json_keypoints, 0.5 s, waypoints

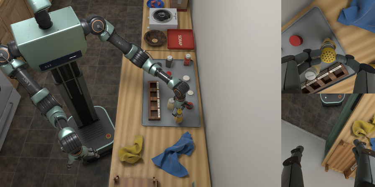R 613 -100 1140, 0 0 -100, 0 100 0, 126, tips 0 -75 146, 12 74 147, -12 74 147. L 536 542 983, 8 2 -100, 42 -91 1, 32, tips 0 26 130, 12 -23 130, -12 -24 131. Base. Camera 1083 -6 2309, -49 25 -83, 47 89 -1
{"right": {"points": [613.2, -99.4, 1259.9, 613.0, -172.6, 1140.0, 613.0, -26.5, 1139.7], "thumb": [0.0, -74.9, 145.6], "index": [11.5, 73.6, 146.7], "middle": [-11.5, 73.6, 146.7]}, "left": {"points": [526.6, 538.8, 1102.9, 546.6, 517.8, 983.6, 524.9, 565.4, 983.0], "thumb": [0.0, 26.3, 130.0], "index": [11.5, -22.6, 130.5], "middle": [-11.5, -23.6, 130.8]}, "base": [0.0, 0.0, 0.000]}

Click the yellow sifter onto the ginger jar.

{"right": {"points": [612.8, -99.6, 1259.9, 612.5, -173.0, 1140.1, 612.5, -26.9, 1139.8]}, "left": {"points": [531.9, 540.7, 1095.0, 550.2, 527.1, 975.7, 534.3, 561.6, 975.4], "thumb": [0.0, 16.4, 125.8], "index": [11.5, -15.6, 127.5], "middle": [-11.5, -14.6, 126.9]}}
